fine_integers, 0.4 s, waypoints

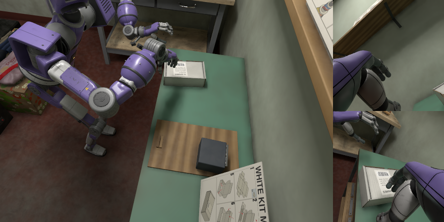R 503 67 928, -2 4 -100, 39 92 3, 57, tips 15 10 124, 21 82 126, 4 83 125, -13 84 122. L 445 329 910, 87 17 -47, -46 -9 -88, 58, tips 15 -10 124, 21 -83 125, 4 -83 125, -13 -83 121. Base. Camera 682 -712 1674, -11 57 -81, 96 26 5
50336,6679,92780,-6167,-30542,-598,5720,1465,1033,12441,2092,8236,12559,398,8270,12550,-1260,8360,12198,44535,32874,90989,-16700,13827,-8330,5755,1506,-1047,12432,2143,-8287,12541,365,-8319,12515,-1271,-8320,12143,0,0,0

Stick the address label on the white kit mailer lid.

done
